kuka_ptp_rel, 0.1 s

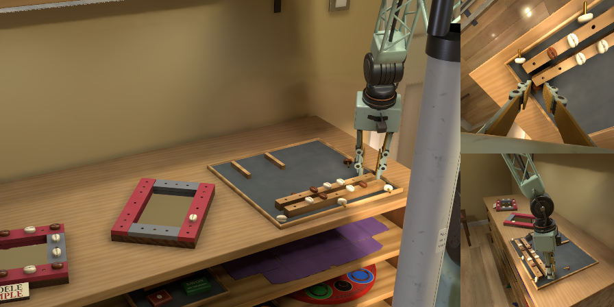R joints 29 53 98 -6 17 -164, 797 -440 818, 16 -13 -98, 63 78 0, 35. Torso joints 159. Camera -496 745 1681, 79 -44 -43, -48 -88 1

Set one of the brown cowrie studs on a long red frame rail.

; hold
